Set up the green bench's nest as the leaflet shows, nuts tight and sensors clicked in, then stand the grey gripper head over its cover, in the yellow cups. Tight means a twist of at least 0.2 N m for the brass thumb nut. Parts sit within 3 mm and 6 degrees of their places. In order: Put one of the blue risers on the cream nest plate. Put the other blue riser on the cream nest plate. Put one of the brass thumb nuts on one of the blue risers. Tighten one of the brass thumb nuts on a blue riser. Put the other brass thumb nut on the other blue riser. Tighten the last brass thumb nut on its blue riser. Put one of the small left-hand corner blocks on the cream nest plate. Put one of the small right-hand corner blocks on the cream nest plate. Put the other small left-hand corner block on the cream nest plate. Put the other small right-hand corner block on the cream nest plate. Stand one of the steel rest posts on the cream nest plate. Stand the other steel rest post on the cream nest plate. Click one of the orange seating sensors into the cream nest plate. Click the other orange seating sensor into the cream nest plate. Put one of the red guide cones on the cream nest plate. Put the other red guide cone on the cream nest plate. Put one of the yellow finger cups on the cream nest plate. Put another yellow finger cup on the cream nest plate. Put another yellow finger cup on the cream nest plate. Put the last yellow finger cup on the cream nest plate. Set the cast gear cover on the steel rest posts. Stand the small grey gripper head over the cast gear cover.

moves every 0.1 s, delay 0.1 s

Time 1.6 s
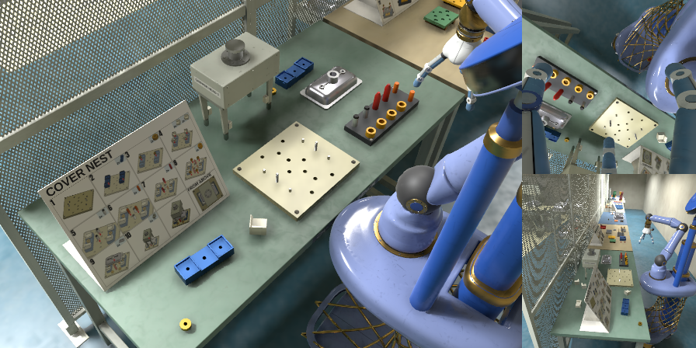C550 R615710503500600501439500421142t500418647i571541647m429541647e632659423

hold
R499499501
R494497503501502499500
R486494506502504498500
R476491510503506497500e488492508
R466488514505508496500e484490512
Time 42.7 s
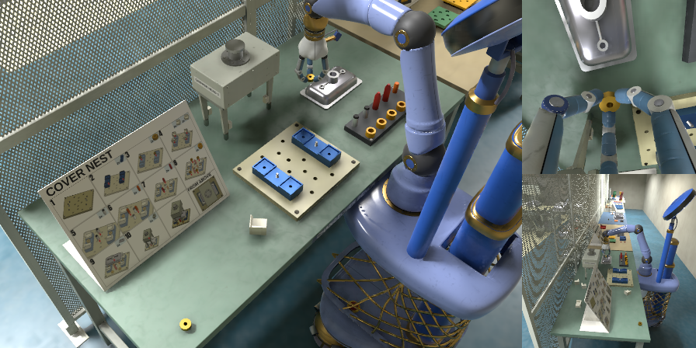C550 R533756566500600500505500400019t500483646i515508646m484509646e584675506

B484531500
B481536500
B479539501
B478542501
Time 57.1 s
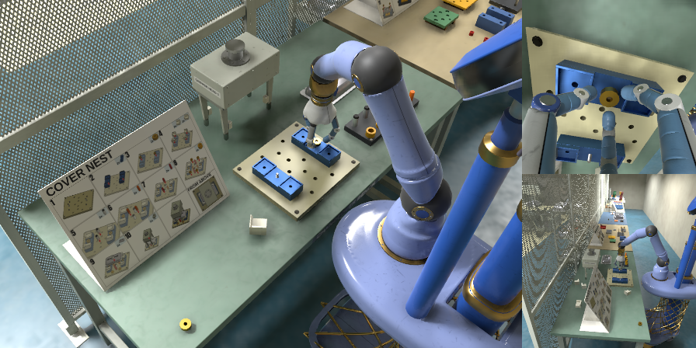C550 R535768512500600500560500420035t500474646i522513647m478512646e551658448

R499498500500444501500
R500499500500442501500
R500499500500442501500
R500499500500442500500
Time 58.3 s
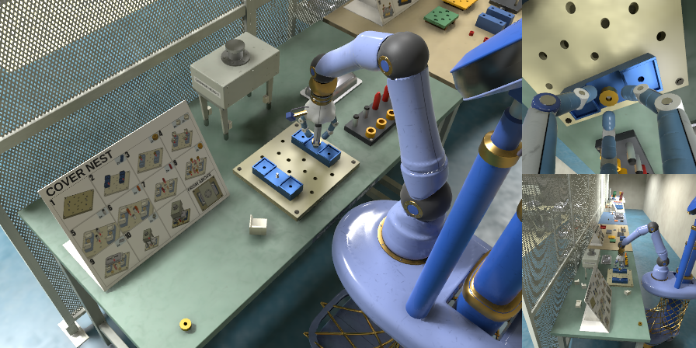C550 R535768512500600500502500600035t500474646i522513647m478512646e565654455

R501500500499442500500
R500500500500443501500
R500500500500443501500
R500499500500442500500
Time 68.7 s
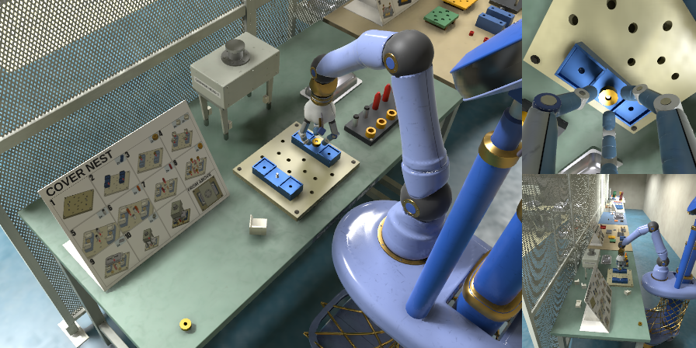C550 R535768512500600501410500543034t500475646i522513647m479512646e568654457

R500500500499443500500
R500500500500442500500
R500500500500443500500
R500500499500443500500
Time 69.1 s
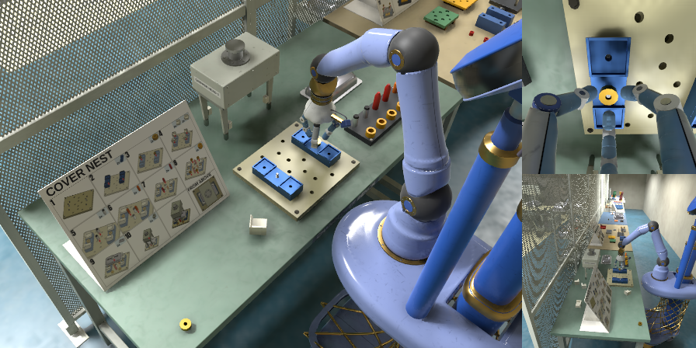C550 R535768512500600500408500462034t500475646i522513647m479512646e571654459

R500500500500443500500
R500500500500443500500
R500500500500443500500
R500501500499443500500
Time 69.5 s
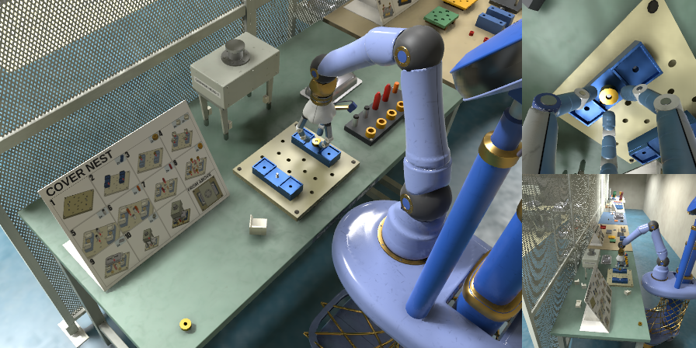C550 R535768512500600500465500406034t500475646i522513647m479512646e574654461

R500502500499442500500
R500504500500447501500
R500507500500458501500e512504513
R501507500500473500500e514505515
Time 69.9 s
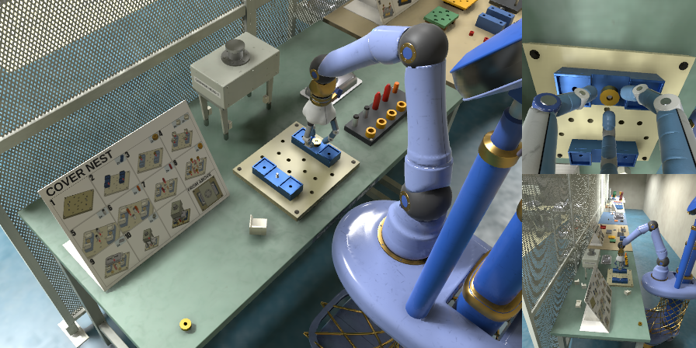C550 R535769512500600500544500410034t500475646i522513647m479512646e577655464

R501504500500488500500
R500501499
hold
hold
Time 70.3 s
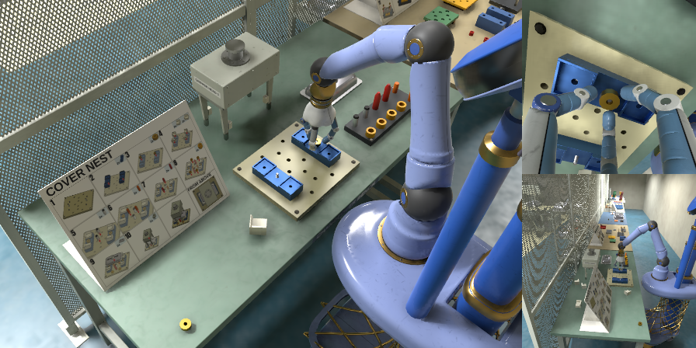C550 R535771512500600500565500424034t500475646i522513647m479512646e580656467

Rt500504501i495497500m504498500
hold
Rt500504500i495497500m504498500
Rt500506500i499499500m504498500
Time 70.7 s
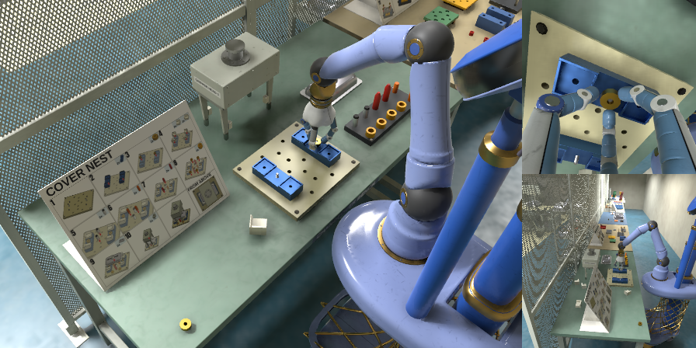C550 R535771512500600500565500424028t500477647i519511647m481511647e580656467

Rt500506500m504498500
Rt500501500m504497500
Rt500502499i498499499m501499500
Rt500510495i488493494m510494494
Rt500518491i479488488m518489488
Rt500521489i476486485m522487485
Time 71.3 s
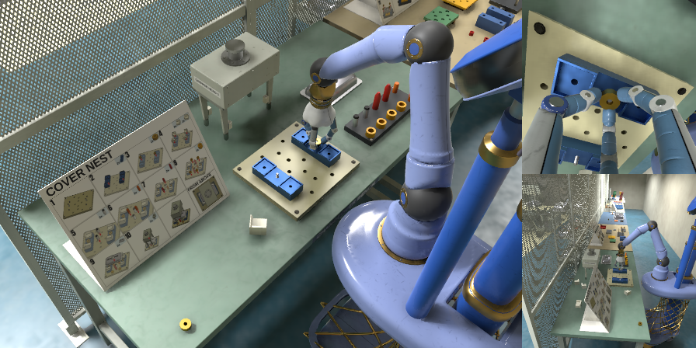C550 R535771512500600500565500424021t500481647i517510647m485509646e580656467

R500499500500507500500i476486485
R501499500500519500500m522488486e502500501
R501500499500534500500t500520490i476485485
R501500499500547500500i475485484m523488485
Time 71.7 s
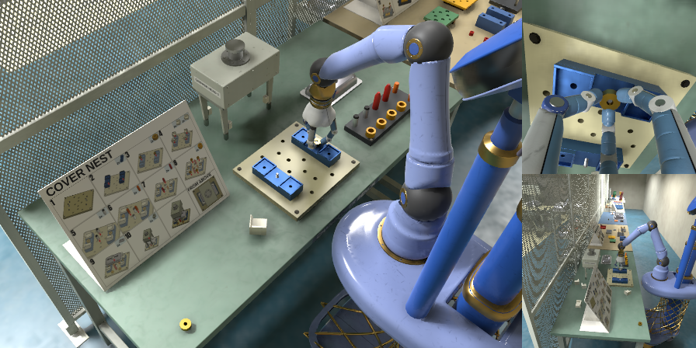C550 R535771512500600500550500413019t500482646i516510646m485507646e580656468

R500499499500554500500t500522489i475484483m525488484
R500499499500557500500t500522488
R501500499500558500500
R501499499500558500500
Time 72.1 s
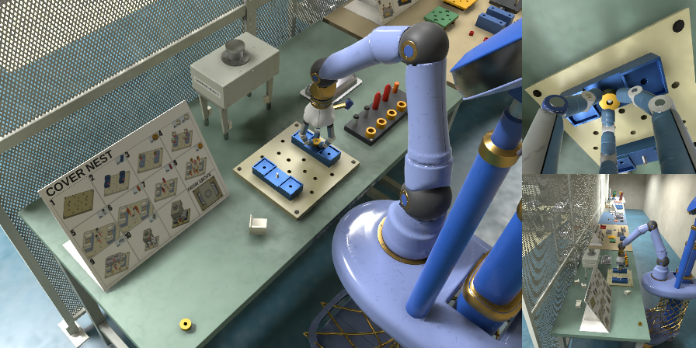C550 R535771512499600500475500403019t500482646i516509646m486507646e577655465

R500499499500558499500
R500500498500558499500
R500499498500557500500
R500499498500557500500
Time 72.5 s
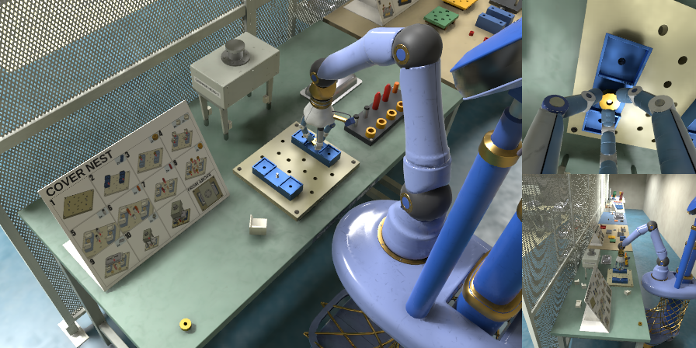C550 R535771512500600501416501445019t500482646i516509646m485507646e573655463

R500499498500558500500
R499499498500558500500
R499499498500557500500i476483483m526489483
R499499499500558500500
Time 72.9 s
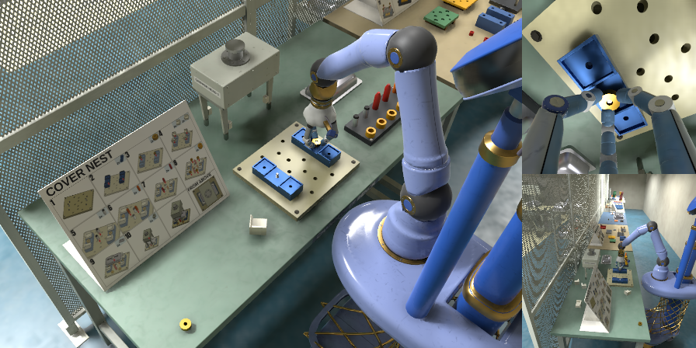C550 R535771512500600501403500525019t500482646i516510646m485507646e570655461

R499499499500558500500
R498499499500557500500
R498499499500558500500
R498499499500558500500
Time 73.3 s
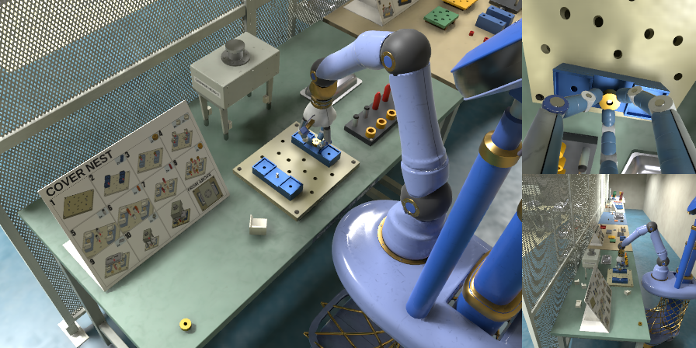C550 R536771512501600500462500593019t500482646i516509646m485507646e567655459

R498499499500558500500
R498499500500558500500
R498499500500558500500
R498499500501558499500
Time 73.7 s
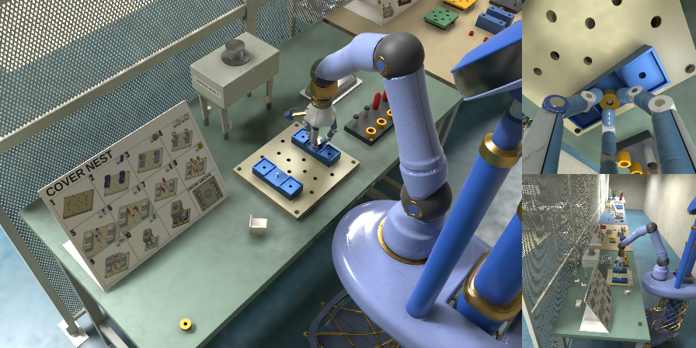C550 R536771512500600499533501594019t500483646i516509646m486508646e563655457

R498499500501558499500
R499499501500558500500
R499499501500558500500
R499500501500558500500
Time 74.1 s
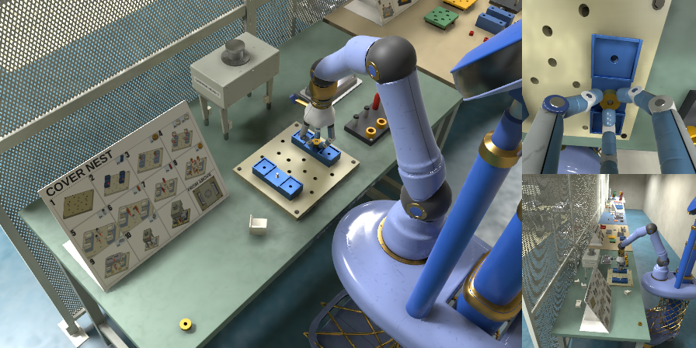C550 R535771512500600499596500529019t500483646i516509646m486508646e559656454

R499500501500558499500
R500499501500558499500
R500500501500558499500m526489483e483505490
R501500501500557499500
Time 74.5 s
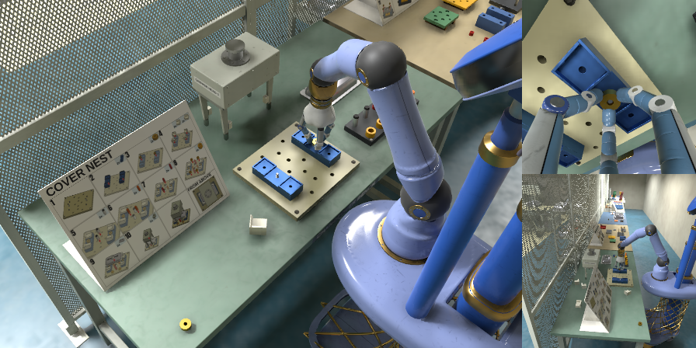C550 R535771512500600499585500448019t500483646i517509646m486508646e554657452

R501500500500551499500
R501500500500542499500e484507491
R501500500500528500500e484507491
R501500500500513500500
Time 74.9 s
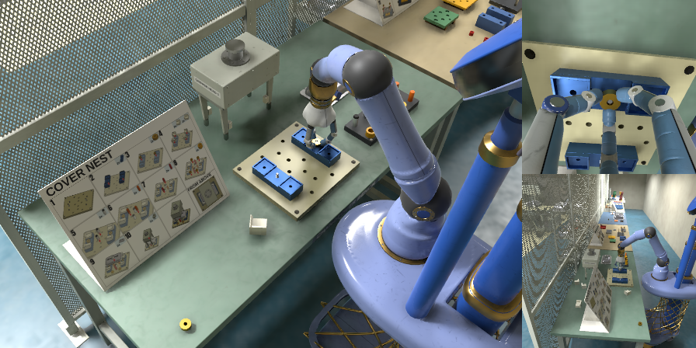C550 R535771512500600500534500406019t500483646i517509646m486508646e547660448

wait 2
Rt500516492i480487488m520491488
Rt500506498i493495497m507497497
Rt500499500i501500500m499500500
Rt500499500i501500500m499501500
Rt500499500i501501500m499501500
Rt500498500i502501500m499501500
Rt500495500i505503500m496503500
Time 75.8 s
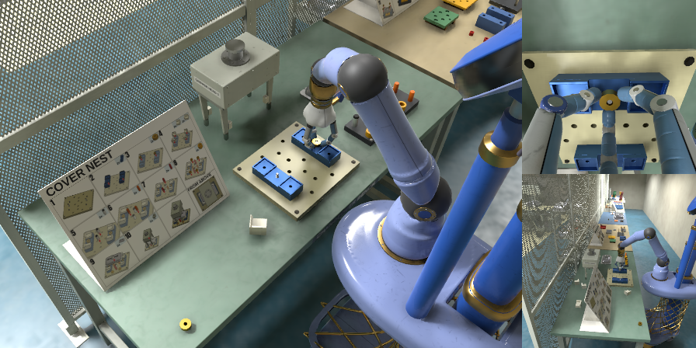C550 R535771512500600500528500404024t500480647i518510647m483509646e545661447

Rt500494499i504502500m495504500
Rm496503500
Rt500496500i503502501
R500499500500498500500m499500500
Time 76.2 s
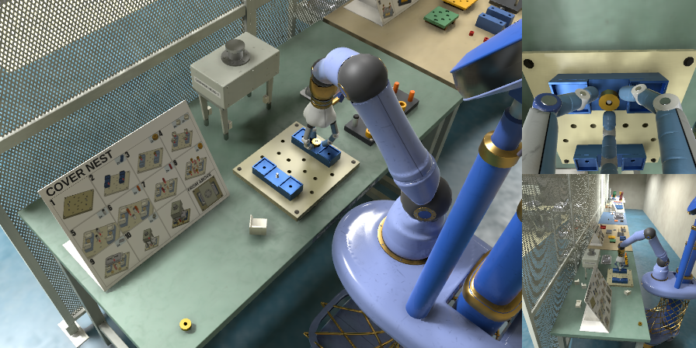C550 R535771512500600500528500404031t500476646i521511646m479513646e545661447

R500496500500487500500t500496501i503503501e498500497
R500493500500474500500i503503501e502498497
R500493500500459500500t500498501i501501500
R500495500500447501500t500501501i499499500
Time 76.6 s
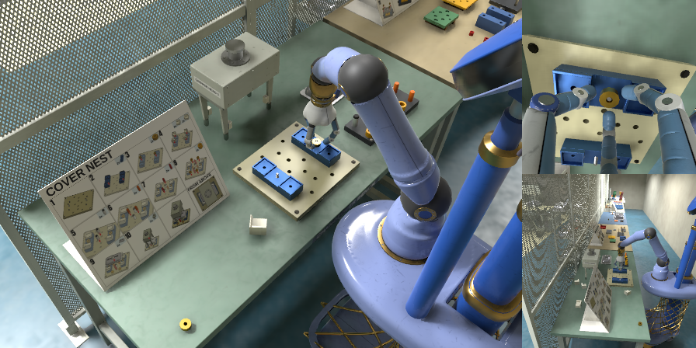C550 R535769512500600500552500414037t500473646i523514647m478513646e545661446

R500497500500442501500t500502500
R500498500500441501500
R500499500500442501500
R500500500500441501500
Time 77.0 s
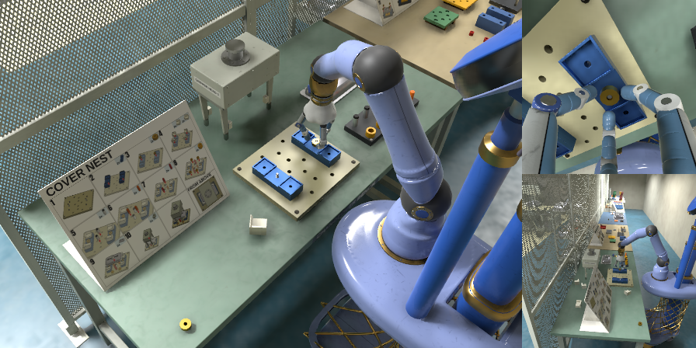C550 R535768512500600500598500480035t500474647i522513647m478513646e552657449

R500500500500441500500
R500499500500442500500
R500499500500442501500
R500500500500441501500
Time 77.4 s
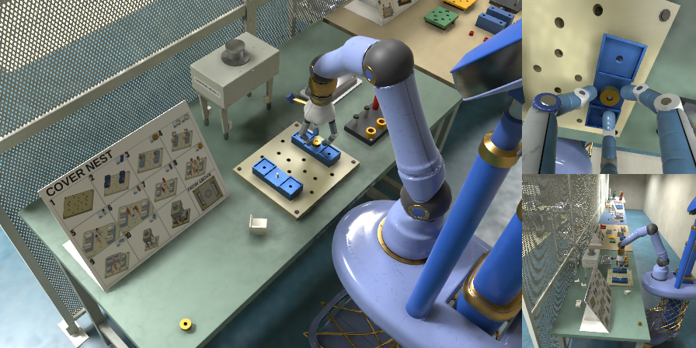C550 R535768512501600500580500560035t500474646i522513647m478513646e557656451

R500500500500440501500
R500500500500441500500
R500500500500442500500
R500500500499441500500
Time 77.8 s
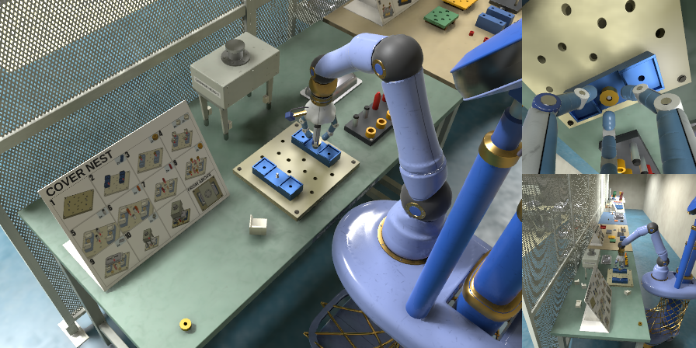C550 R535768512501600500507499600035t500474646i522513647m478513646e562655454

R500499500499441501500
R500499500500442501500
R500500500500442500500
R500500500500441500500
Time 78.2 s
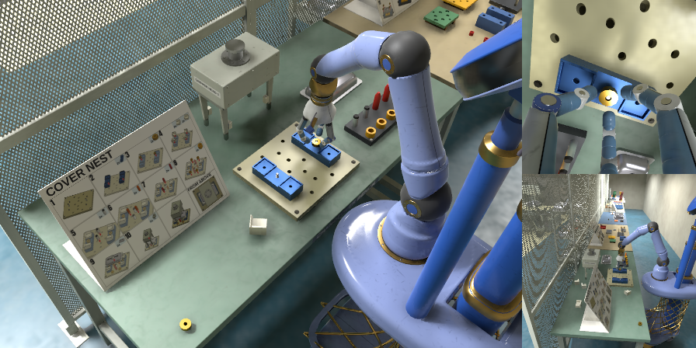C550 R535768512500600500429500571035t500474646i522513647m478513646e566654456

R500500500500441500500
R501500500500441500500
R500500500500442500500
R500500500499441500500
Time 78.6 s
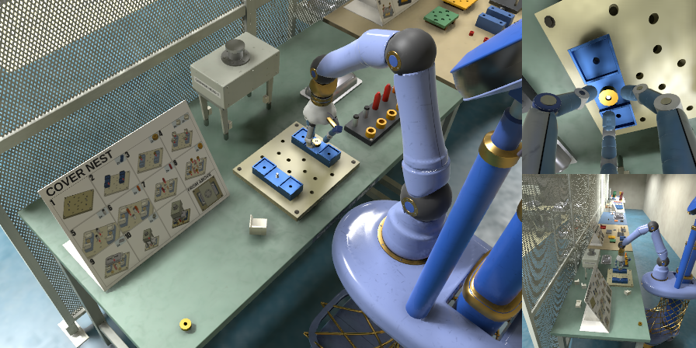C550 R535768512500600501400500494035t500474646i522513647m478513646e569654458

R500500500499441500500
R500500500500442501500
R500500499500441501500
R500500499500441500500
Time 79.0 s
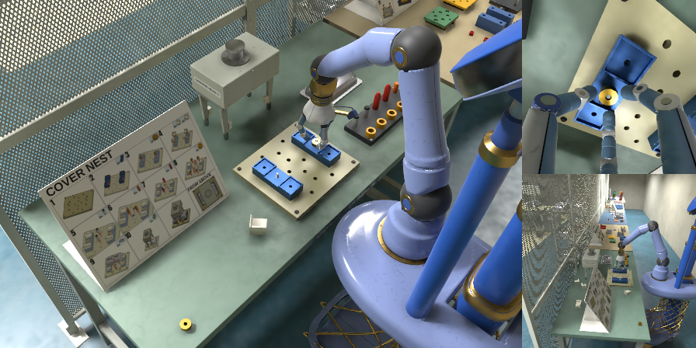C550 R535769512500600500439500421035t500474646i522513647m478513646e572654460

R500501500500441500500
R500503500500443500500
R501506500500453500500
R500508500500464500500
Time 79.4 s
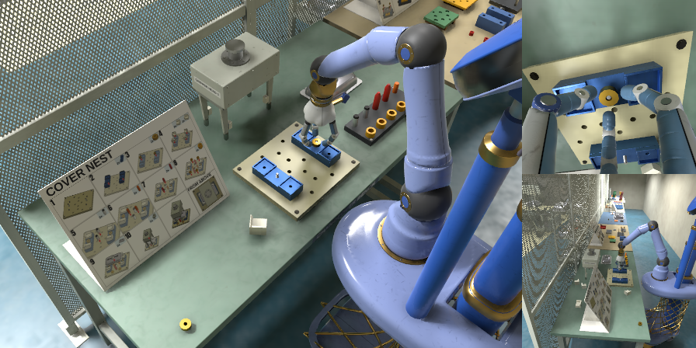C550 R535769512500600500517500401035t500474646i522513647m478513646e575654463

R500506500500480501500
R500502500500492501500
R500500500500499500500t500498501
hold
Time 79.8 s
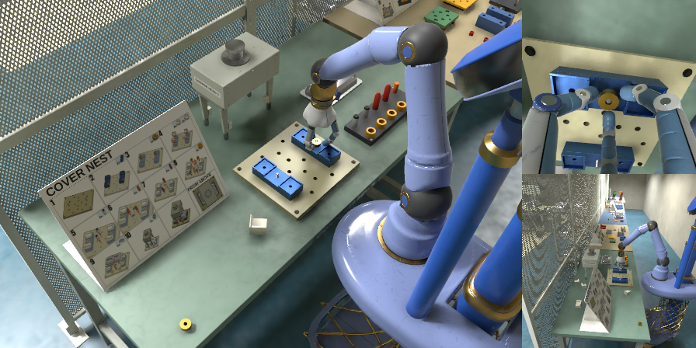C550 R535771512500600500542500409033t500476646i521512646m478513646e576655465

Rt500500501i498499500m502499500
Rt500503501i496498500m504498500
Rt500504501
Rt500505500i496498500m504498500
R500500500t500506500i496498500m504498500
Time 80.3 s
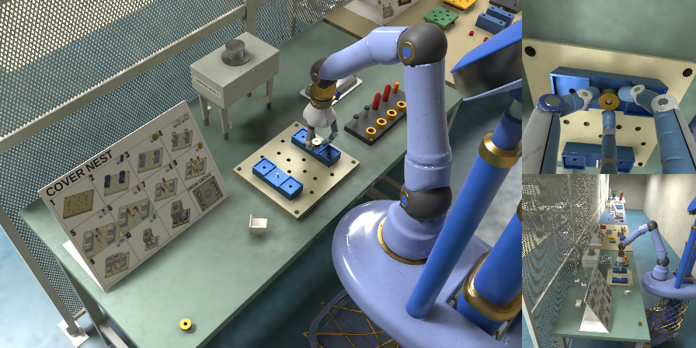C550 R535771512500600500541500409027t500479647i519511647m481511646e576655465

Rt500501500i496497500m504498500
Ri500500499m504497500
Rt500509496i490494495m509495496
Rt500518491i480489488m518490489
Rt500519491i479488488m519489488
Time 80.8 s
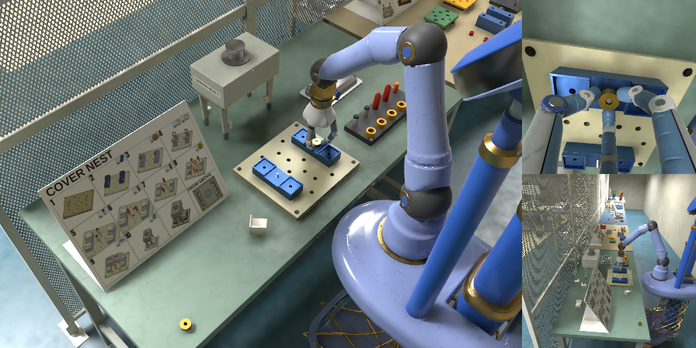C550 R535771512500600500541500409022t500481647i517510647m484509647e576655465

R500500500500502500500t500516492i481489489m517490489
R500499500500513500500i481488489m517491490
R500499500500528500500
R500499500500543500500
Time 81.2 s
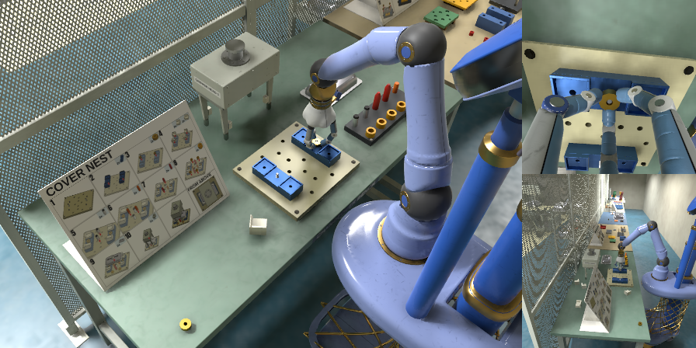C550 R535771512500600500534500406019t500482646i516509646m485508646e576655465

R501499500500554500500t500517492i479488488m518490489
R501500500500559500500t500519491i477487486m520488487
R500500500500560500500t500521489i475485484m523487485
R500499499500561499500t500522488i474484482m524487483
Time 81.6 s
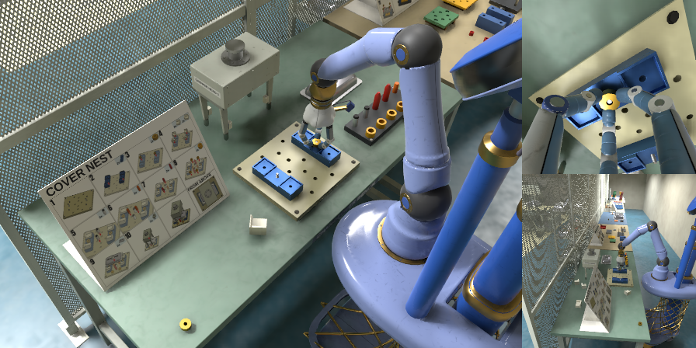C550 R535772512499600500464500407019t500482647i516509646m485508646e573655463

R500499499500561499500
R500499499500561500500
R500499499500560500500
R500499499500560500500
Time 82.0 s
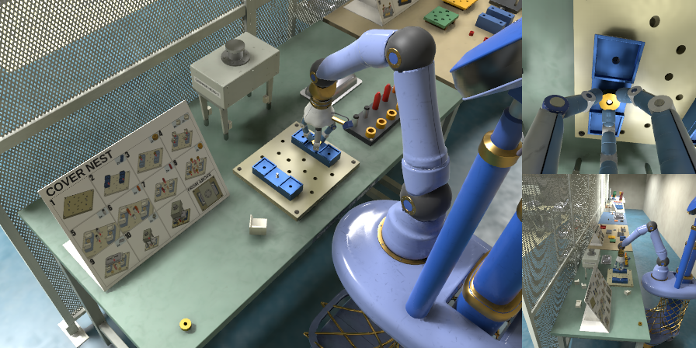C550 R535772512500600500405500468019t500483646i516509646m485508646e569655460

R499499499500560500500
R499499499500560500500
R499499499500560500500
R499499499500560500500
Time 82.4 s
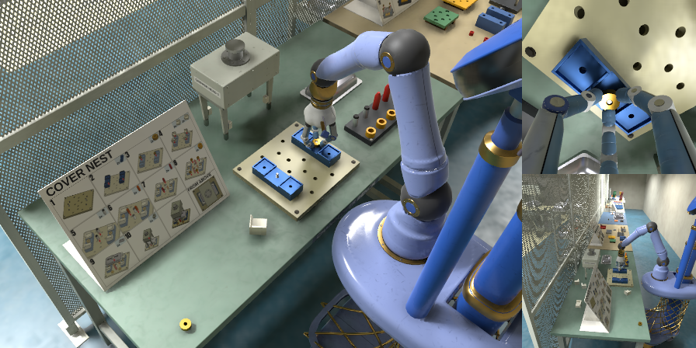C550 R535772512500600500415500552019t500483646i516509646m485508646e566655458

R499499499500560500500
R498499499500561500500
R498499499500560499500e486502492
R498499500500561499500
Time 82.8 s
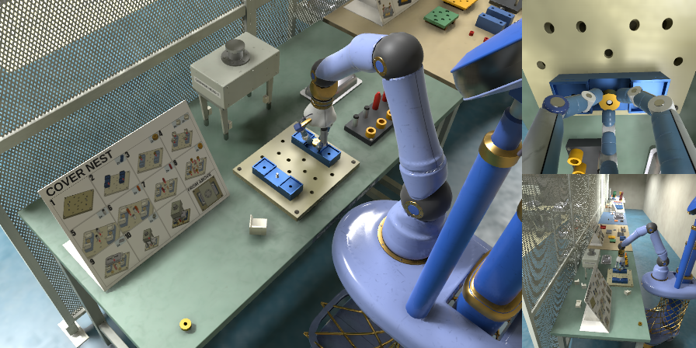C550 R536772512500600500485500599019t500483646i516509646m485508646e562655456

R498499500500560499500
R499499500501560500500
R499499500501561500500
R499499501500561499500
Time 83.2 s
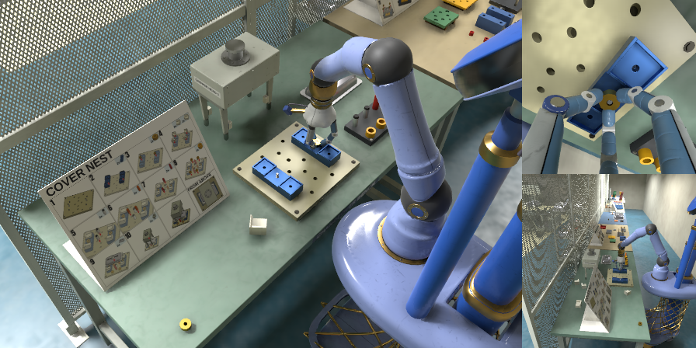C550 R535772512500600500566500575019t500483646i516510646m485508646e557656453

R499500501500561499500
R499499501500561499500
R500499501500560500500t500521489i475483483m525488484
R500500501500560499500
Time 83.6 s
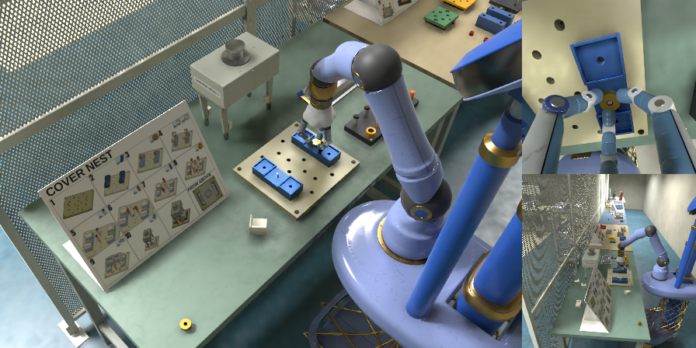C550 R535772512500600500600500497019t500483646i516510646m485509646e551658450

R500499501500559499500
R500499501500550499500e482509490
R501500501500538499500
R501499501500521500500i472486482m522485484
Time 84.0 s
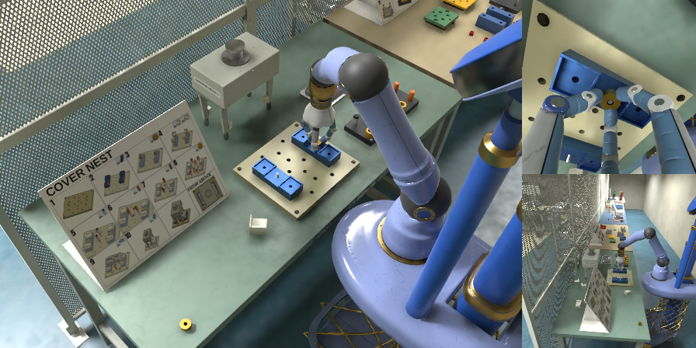C550 R535771512500600500567500426019t500483646i518508647m487511646e544661447

R502499501500508500500i471487482m520483485
hold
Rt501521489i470489482m519482485
Rt501516492i477490487m515487489
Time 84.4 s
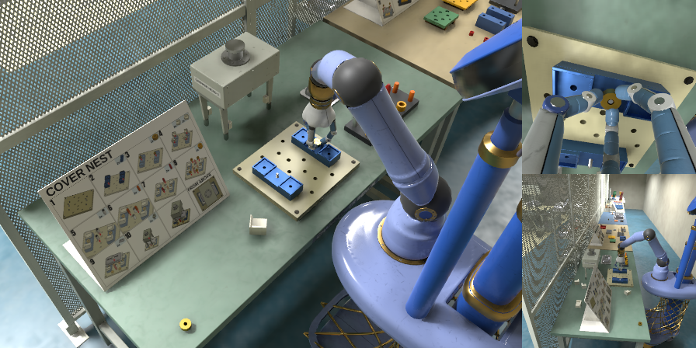C550 R534771512500600500552500414019t500483646i519507647m489512645e542662446

Rt500505498i491497497m505495497
Rt500499500i501500500m500501500
Rt500499500m499501500
Rt500499500i502501500
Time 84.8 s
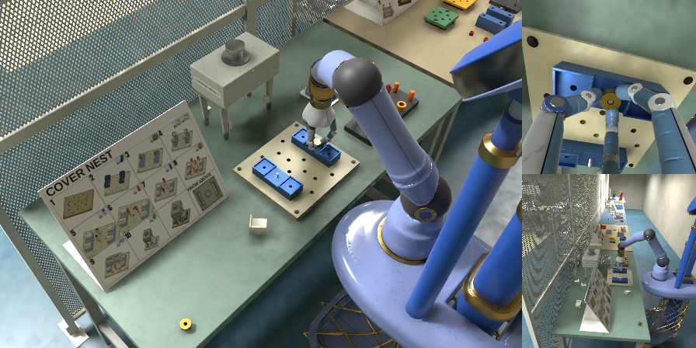C550 R535771512500600500552500414022t500482647i519507647m487513646e542662446

Rt500498499i502501500m500500499
Rt500494499i505503500m496501499
Rt500493500i502504500m493501500
Rt500493500m493500500
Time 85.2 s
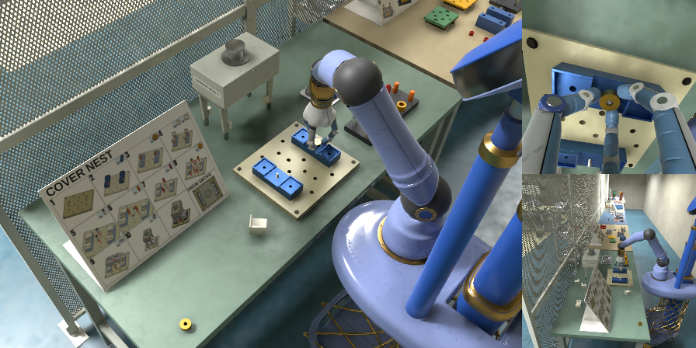C550 R535771512500600500552500414027t500479646i522508647m485514646e542662446

Rt500493501m496499501
Ri499501500
R499498500t500494502
R499495500500498500500t500493503m500499500
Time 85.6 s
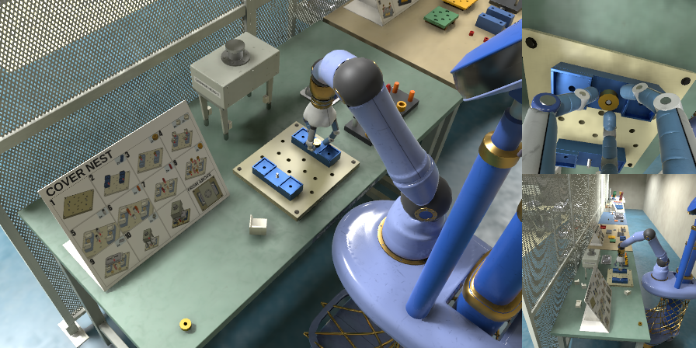C550 R535771512500600500552500414034t500476645i523512647m478513647e542662446

R499495501500489500500i500501500
R500497500500479500500t500499501
R500497500500467500500t500503500
R500496500500458501500t500504499
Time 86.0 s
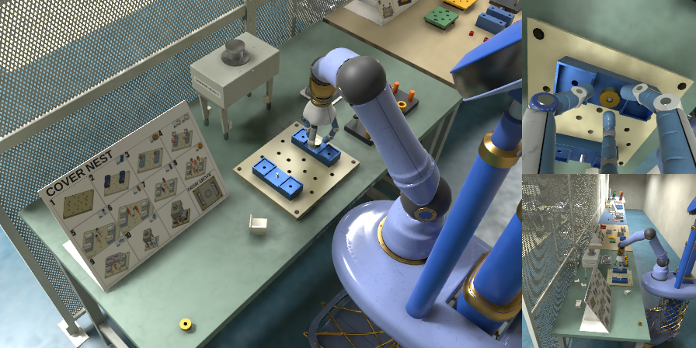C550 R535770512500600500564500423038t500470648i522513647m478513647e544661446

R500497500500454501500t500503499
R500498500500453500500
R500501500500453500500
R500503500500454501500
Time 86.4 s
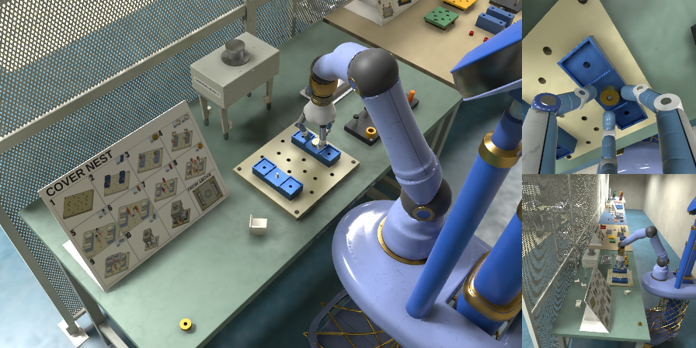C550 R535769512500600500597500476035t500474647i522513647m478513647e550658448

R501504500500461501500
R500504500500471501500
R500504500500484500500
R500504500
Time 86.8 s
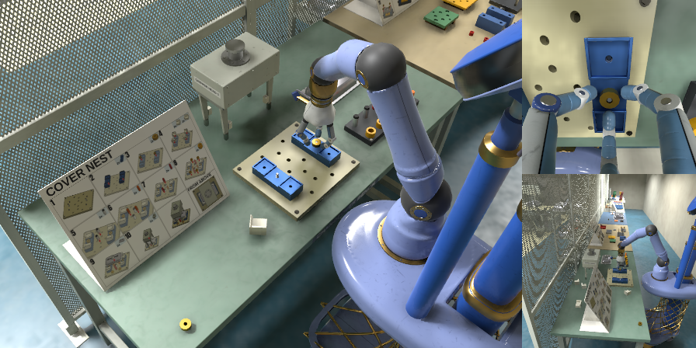C550 R535770512500600500595500532035t500474647i522513647m478513647e554657451

R500503500
hold
Rm498501501
hold
Rt500503500i497498500m500500501
Rt500505500i495497500m503498501
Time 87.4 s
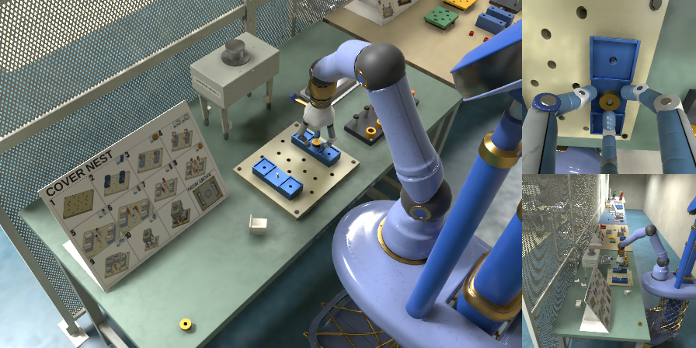C550 R535771512501600500593500537034t500474647i522513647m480512646e553657451

Rt500505500
Rt500505500i495497499m503498500
Rt500505500i495497499m499500500
Rt500505500i499500499
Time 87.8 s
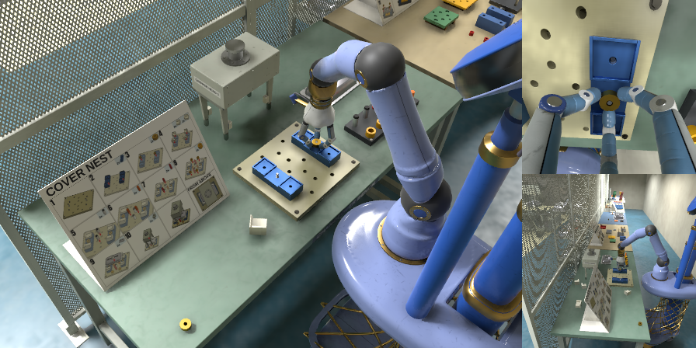C550 R535771512500600500593500536024t500481647i518510647m482510647e553658451

Rt500501500i498499499m501500500
Rt500510495i485491492m515492493
Rt500520488i473484482m527485483
Rt500523486i469482478m529483479
R500499500500502500500t500518490i475487484m524486485
